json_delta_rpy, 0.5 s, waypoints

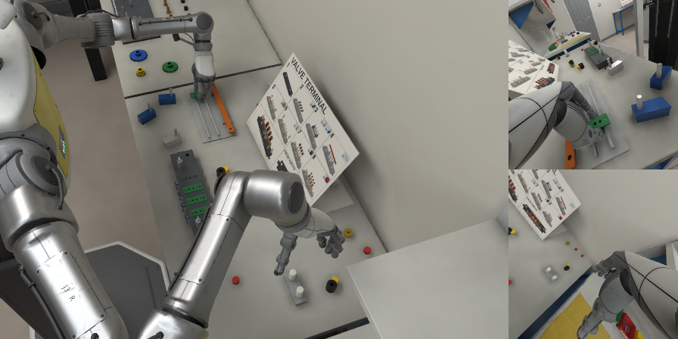R 538 -432 370, -17 -26 -95, 95 20 -23, 104, tips 9 -10 133, 25 112 135, 6 113 135, -11 113 131. L 526 408 31, -21 -4 -98, -1 100 -3, 9, tips 16 -32 134, 17 -68 135, 7 -47 70, -11 -45 61. Base. Camera 295 -797 1221, 21 56 -80, 95 -32 2

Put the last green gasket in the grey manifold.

{"right": {"position": {"x": -0.4, "y": -0.1, "z": 0.1}, "thumb": {"thumb_x": 0.0, "thumb_y": 0.2, "thumb_z": 0.1}, "index": {"index_x": 0.0, "index_y": -0.2, "index_z": 0.1}, "middle": {"middle_x": 0.1, "middle_y": -0.1, "middle_z": 0.1}, "ring": {"ring_x": 0.0, "ring_y": -0.2, "ring_z": 0.1}}, "left": {"position": {"x": -9.7, "y": -28.3, "z": 27.9}, "grip": 0.00, "thumb": {"thumb_x": 0.0, "thumb_y": -7.2, "thumb_z": -0.8}, "index": {"index_x": 0.6, "index_y": 6.9, "index_z": -1.6}, "middle": {"middle_x": -0.1, "middle_y": -0.4, "middle_z": -1.0}, "ring": {"ring_x": 0.0, "ring_y": -1.0, "ring_z": 0.1}}, "base": {"forward": -0.2, "left": 0.0, "turn_left": 0.0}}
